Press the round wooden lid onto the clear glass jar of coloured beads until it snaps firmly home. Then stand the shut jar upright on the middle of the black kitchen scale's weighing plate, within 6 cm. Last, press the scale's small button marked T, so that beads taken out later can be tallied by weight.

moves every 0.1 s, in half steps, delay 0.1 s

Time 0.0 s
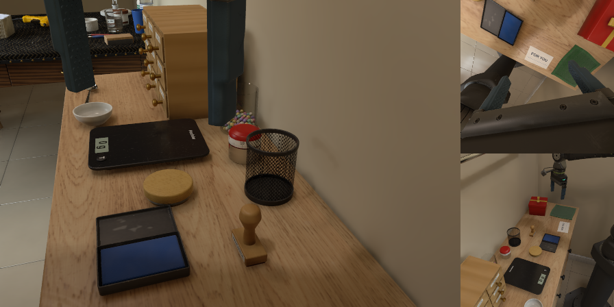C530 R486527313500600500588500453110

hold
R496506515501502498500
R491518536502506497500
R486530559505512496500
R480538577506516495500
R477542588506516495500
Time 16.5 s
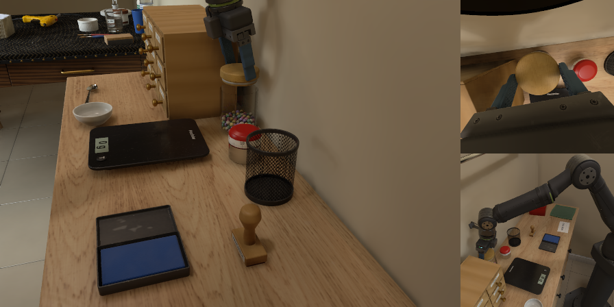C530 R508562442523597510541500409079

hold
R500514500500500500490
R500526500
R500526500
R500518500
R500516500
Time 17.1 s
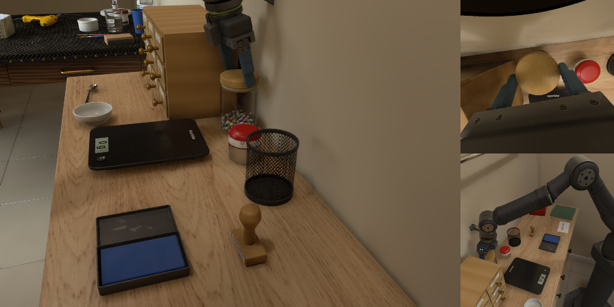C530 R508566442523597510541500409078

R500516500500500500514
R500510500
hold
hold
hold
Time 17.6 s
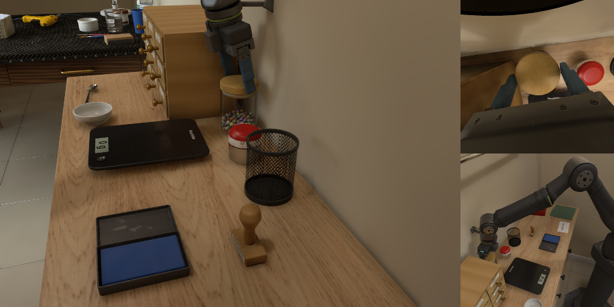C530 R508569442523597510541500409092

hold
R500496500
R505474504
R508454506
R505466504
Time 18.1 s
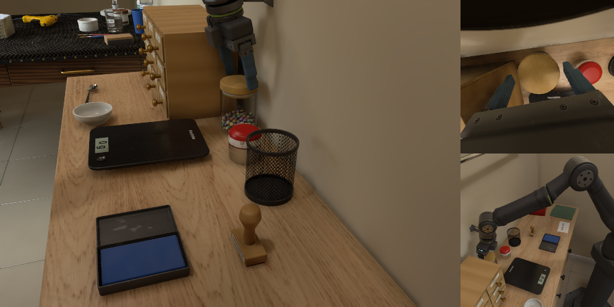C530 R509566442523597510541500409092

R502488501
hold
R500500500500500500460
R500500500500500500460
R500500500500500500460
hold
R500500500500500500460
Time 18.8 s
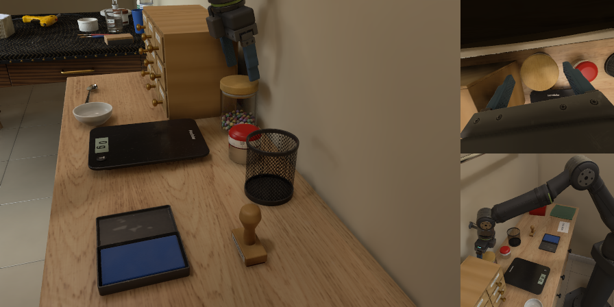C530 R509563443523597510541500409082

R500500500500500500460
R500500500500500500460
R500500500500500500460
R500500500500500500460
R500500500500500500462
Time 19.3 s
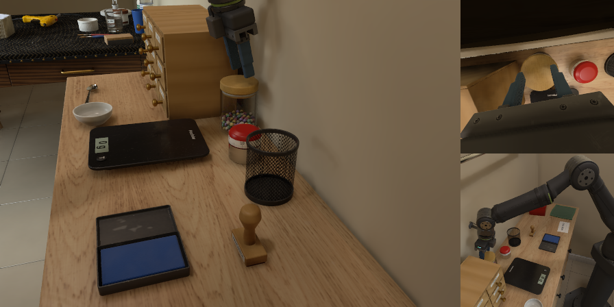C530 R509563443523597510541500409038

hold
hold
hold
hold
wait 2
R500512500
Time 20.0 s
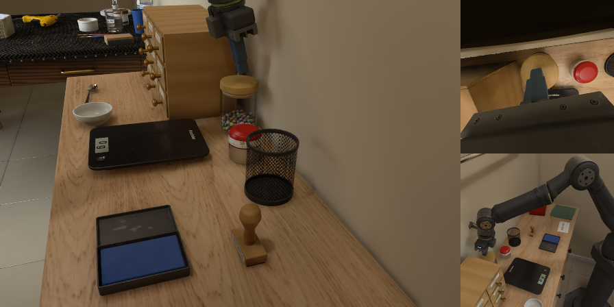C530 R509563443523597510541500409000

R500524500
R500524500
R500518500
R500516500
R500524500
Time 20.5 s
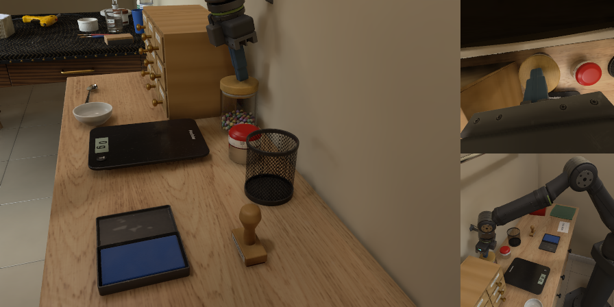C530 R509566443524597511541500409000

R500530500
R500534500
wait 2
R500518500
R500502500
R495488496
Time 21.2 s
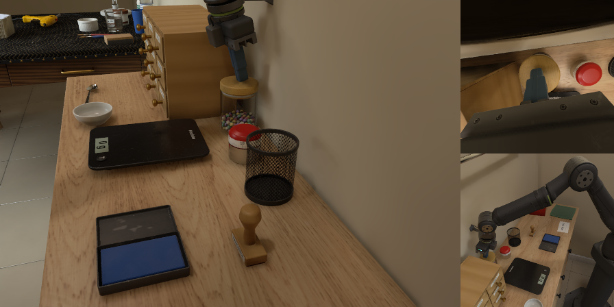C530 R509567443524597511541500409000

R492476494501500498540
R494480495501500498540
R498492499500500500540
R500500500500500500540
R500500500500500500540
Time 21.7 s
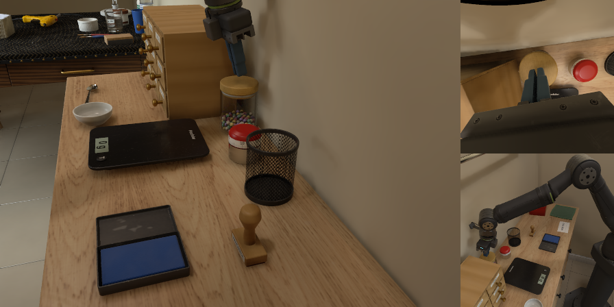C530 R508563442524597511541500409014

R500500500500500500540
R500500500500500500536
hold
R500502500
R500512500
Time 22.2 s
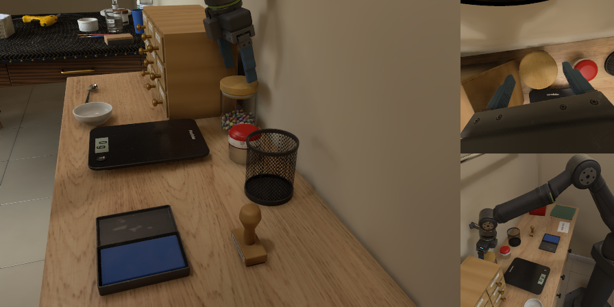C530 R508563442524597511541500409090

R500522500
R500526500
R500526500
R500516500
hold
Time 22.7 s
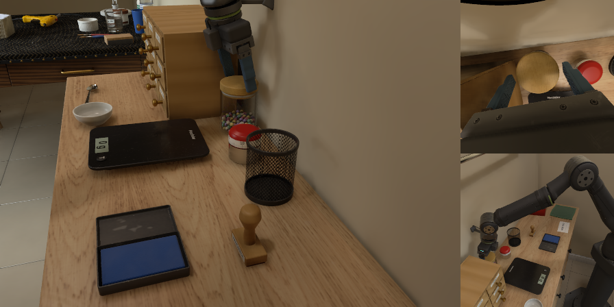C530 R508569442524597511541500409090

hold
R499500502500500500497
hold
R500500500
hold
R500500500500500500497
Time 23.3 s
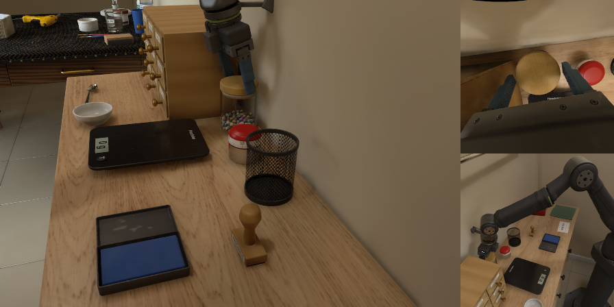C530 R508569442524596511541500409087

hold
R500500500500500500497
hold
R500500500500500500497
hold
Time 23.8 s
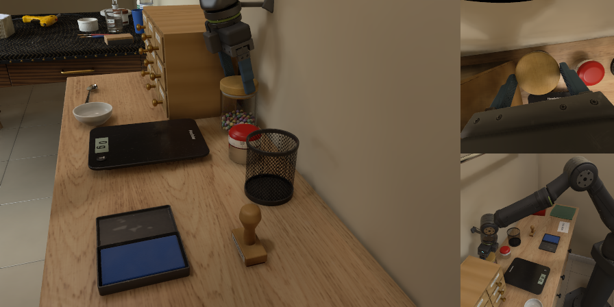C530 R508569442524596511541500409081

R500500500500500500497
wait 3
R500498500
R500496500
R500494500
R502490501
R502488501
R500486500
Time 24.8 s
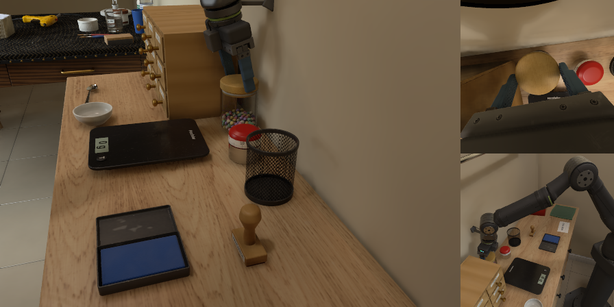C530 R508568442524597511541500409079

R500486500
R500484500
R498484499
R498486499
hold
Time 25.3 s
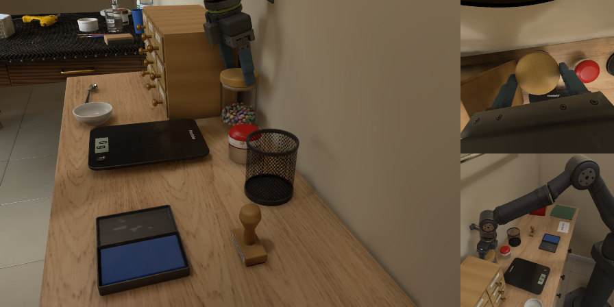C530 R508565442524597511541500409079

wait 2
R498496499
R496494499
R491492496
R488492493
R483490492500498500500
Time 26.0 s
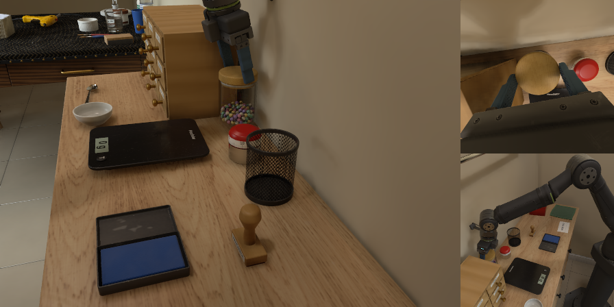C530 R507564441524597511541500409079

R478490489
R474488485500498500500
R471490486500496500500
R466492485
R463494480500496500500
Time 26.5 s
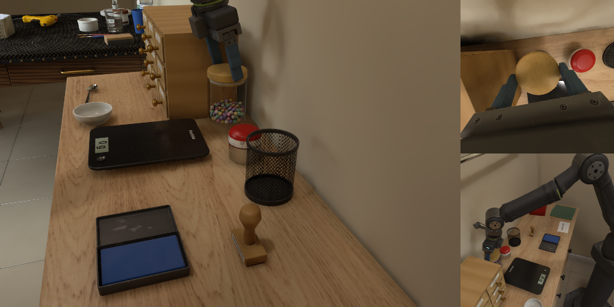C530 R501562438524596511543500410079

R458496476499496502500
R452498477499496502500
R446498475500494500500
R446496472500494500500
R448498473500496500500
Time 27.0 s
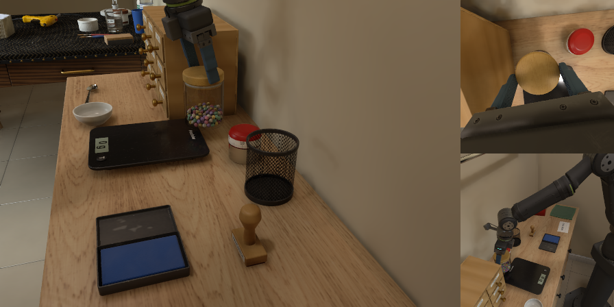C530 R488561432523597512547500412079

R454498475500496500500
R455498476500496500500
R460498480500496500500
R463500482499496502500
R468502483
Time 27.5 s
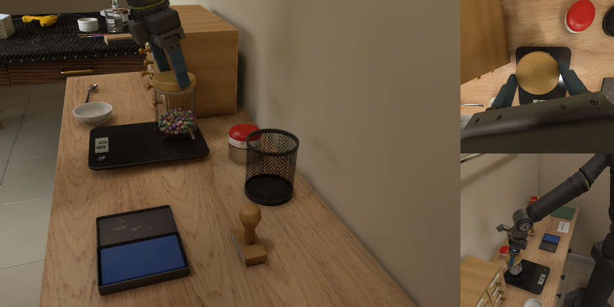C530 R475561425523596513551500414079

R474502485500498500500
R477504488
R482508491500498500500
R486510495
R491510496500498500500
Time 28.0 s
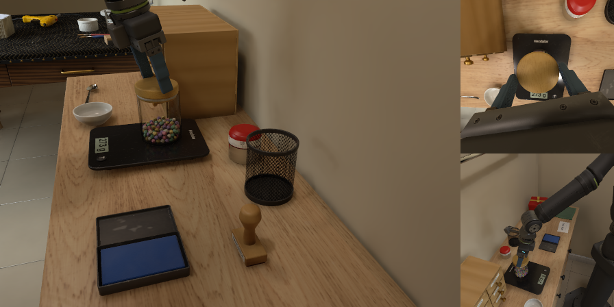C530 R468562422522597514553500415078

R494510495
R497510498
R498512499499500502520
hold
hold
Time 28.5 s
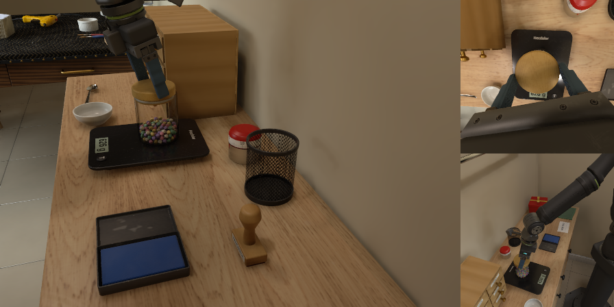C530 R467565421522597514553500415078

hold
hold
hold
hold
hold
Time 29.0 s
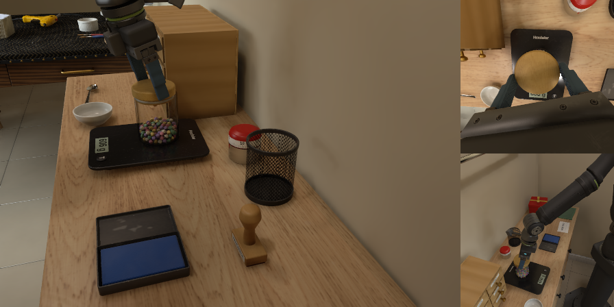C530 R467565421522597514553500415098

hold
hold
hold
hold
hold
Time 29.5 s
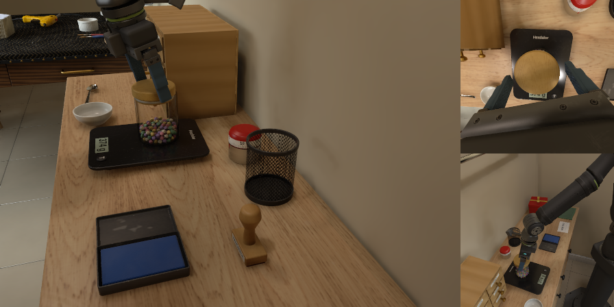C530 R467565421522597514553500415098

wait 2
R502498501500500500497
R503496502
R503496502
hold
R500500500500500500497
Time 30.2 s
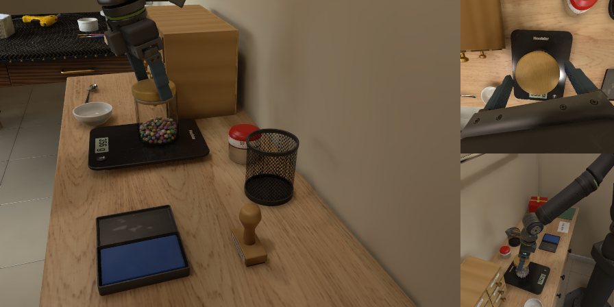C530 R467564421522597514553500415095

hold
R500500500500500500497
hold
R500500500500500500497
hold
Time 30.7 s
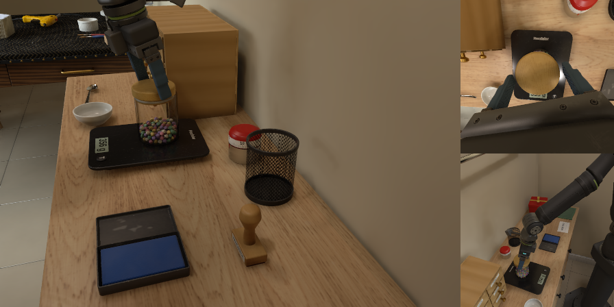C530 R467564421522597514553500415089

R500500500500500500497
hold
R500500500500500500497
hold
R500500500500500500497
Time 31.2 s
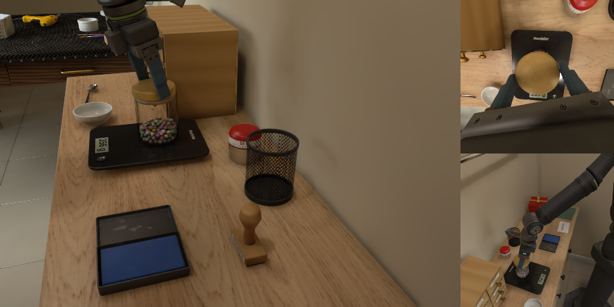C530 R467564421522597514553500415080

hold
R500500500500500500497
hold
hold
hold
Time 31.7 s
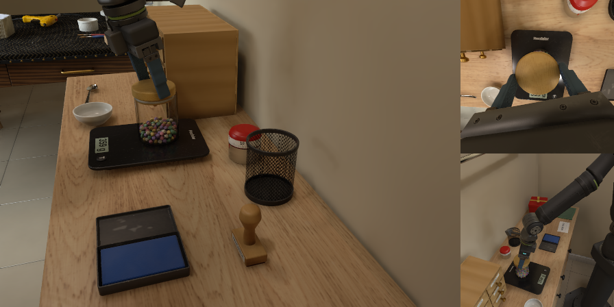C530 R467564421522597514553500415078

R500498500
R500496500
R500494500
R500494500
R500492500
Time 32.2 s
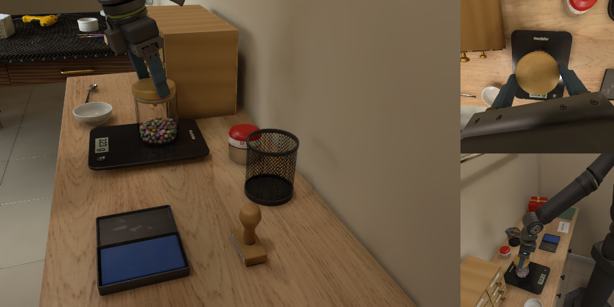C530 R467564421522597514553500415078

R500490500
R500488500
R500488500
R500488500
R500490500
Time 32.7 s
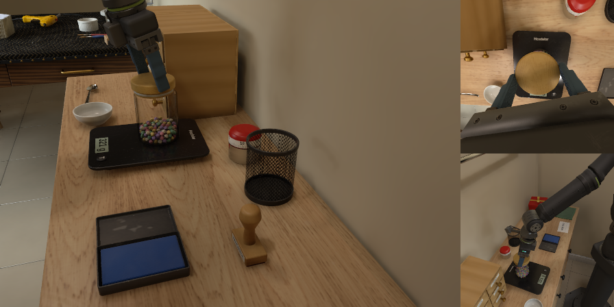C530 R467561421522597514553500415078

hold
hold
hold
R502506501500500500495
R502512501
R502516501
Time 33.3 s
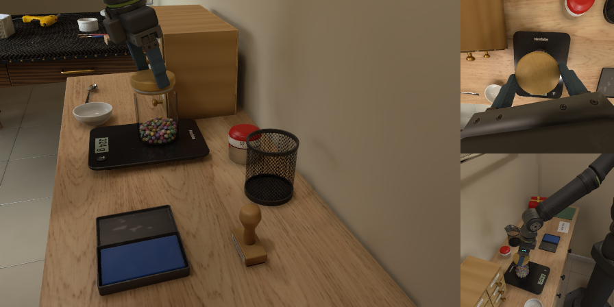C530 R467560421522597514553500415078

R500518500
R500516500
R500512500500500500520
hold
R500502500
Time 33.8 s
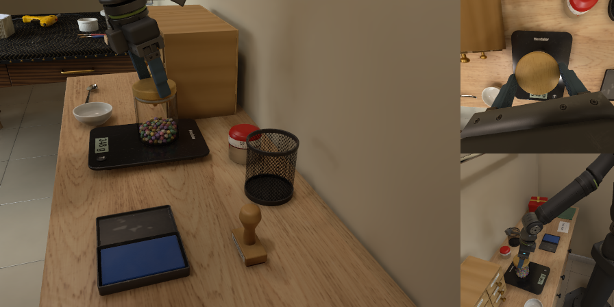C530 R468564421522597514553500415078

hold
hold
hold
R500502500502500497500
R502516501508500489500
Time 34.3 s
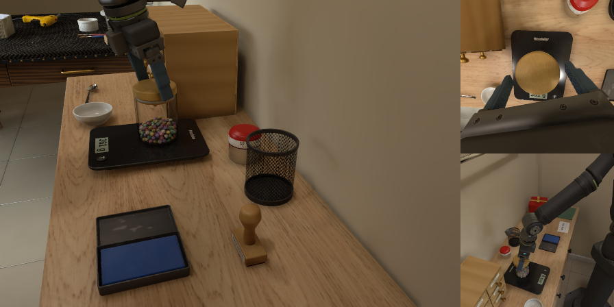C530 R468565421522597513553500415098

R504530501514500478500
R504538501516502472500
R502538501516500472500
R500530503514500478500
R499522502512500484500
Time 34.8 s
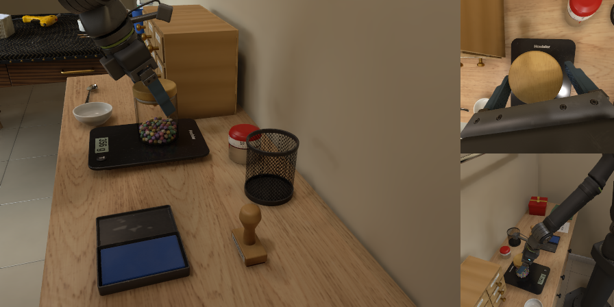C530 R468572422540588524553499415098

R502520501509500484500
R499516502507500488500
R499506502505500494500
hold
hold
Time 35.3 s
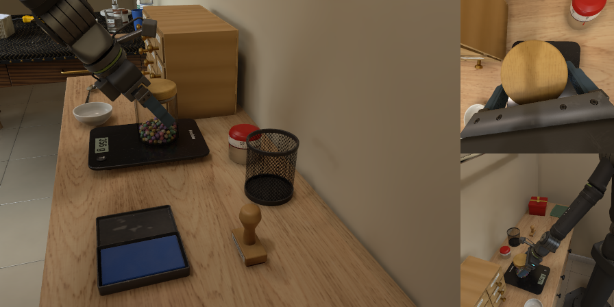C530 R468577422550581531553500415098

R502500501500500500495
hold
R500500500
R500500500500500500495
hold
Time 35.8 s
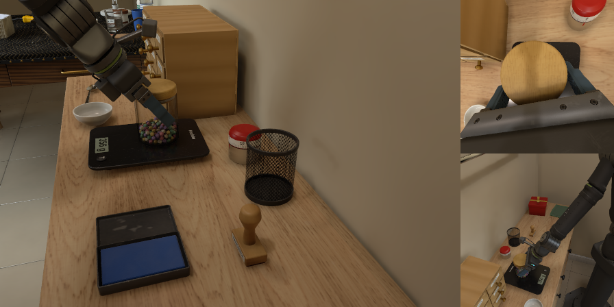C530 R468577422550581531553500415088

R500500500500500500495
hold
R500500500500500500495
hold
R500500500500500500495
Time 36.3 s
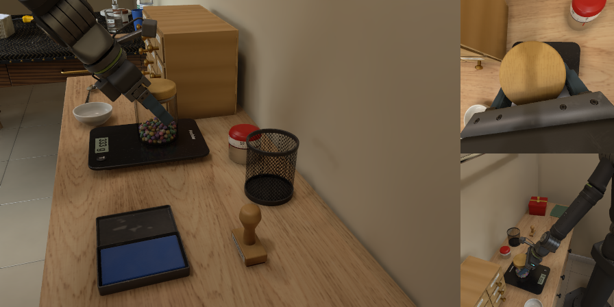C530 R468577422550581531553500415080

hold
hold
hold
hold
R504486491
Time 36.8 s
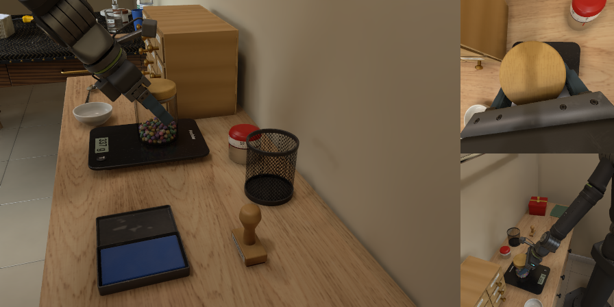C530 R468577422550581531553500415080

R513476480
R524478461
R534488445
R540494430
R545496424500500500500
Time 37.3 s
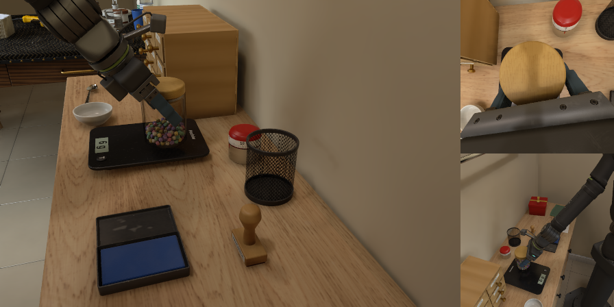C530 R474573412550581532553500415080

R548498419
R546500425
R542504431
R536510439
R525518456
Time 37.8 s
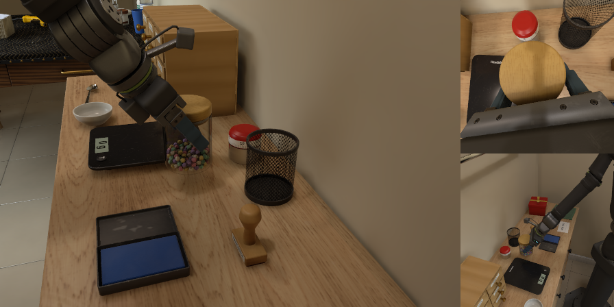C530 R486574392550581532553500415080

R516528472
R508528486
R505520494
R501512498
R498508499
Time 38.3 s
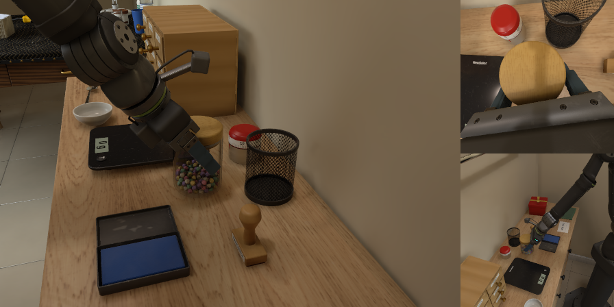C530 R490581386548582532554501416080

R497506500501502496518
hold
hold
R499502502498500499500
hold
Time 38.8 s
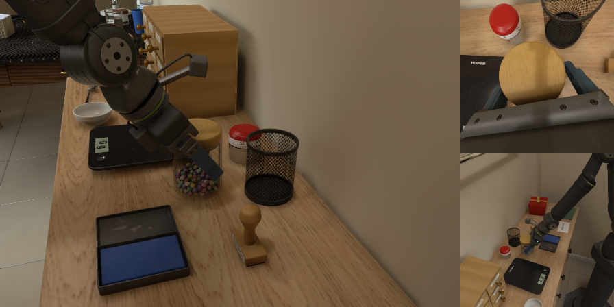C530 R490582386549581532553501415098

hold
R502498497497502500500
R504492495495502504500
R499484502495500506500
R497482508497498508500
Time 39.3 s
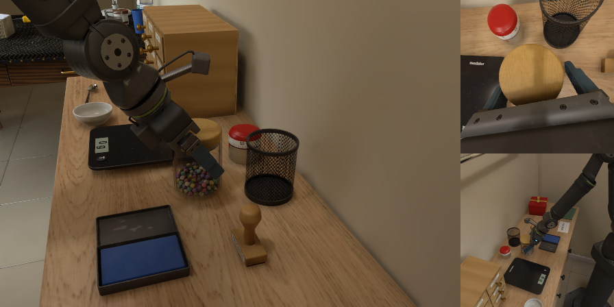C530 R490580386548583529553499415098

R499484504497498510500
R502474501494498515500
R500458500488500519500
R501450498486502522500
R503450500485500524500
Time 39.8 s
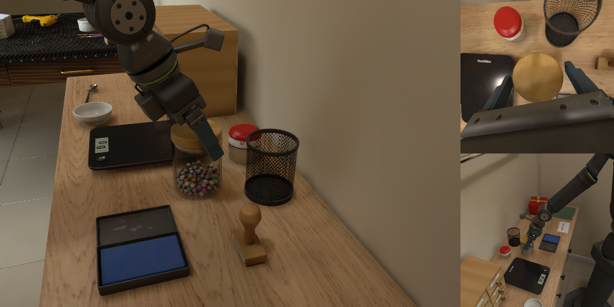C530 R490572386537590523553500415098

R503456500486500522500
R500464500490500517500
R500478500493500510500
R500492500
hold
